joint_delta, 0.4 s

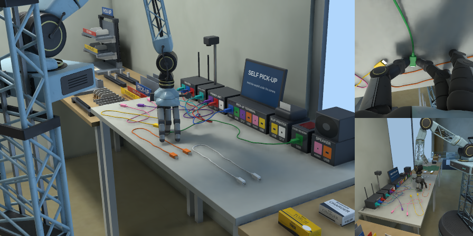R joints 7 52 -10 122 45 14 77, 536 -128 24, -5 4 -100, -71 -71 1, 13, tips 0 -22 175, 30 95 177, 0 15 178, -30 95 177. Torso joints 634. Base. Camera -932 -1194 705, 78 53 -33, 55 -83 -4

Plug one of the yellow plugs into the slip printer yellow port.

R499501499499500500501504t500496500i500501500m500502499r500501500 B500500500
